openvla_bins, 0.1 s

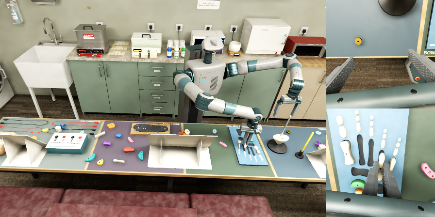R 577 243 1532, -2 79 61, -99 -12 12, 10. L 894 46 1620, -2 79 61, -99 5 -9, 128. Base. Camera 1178, 2 -79 -61

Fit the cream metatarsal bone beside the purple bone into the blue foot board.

128 132 131 128 128 128 0 128 128 128 128 128 128 255 128 128 128
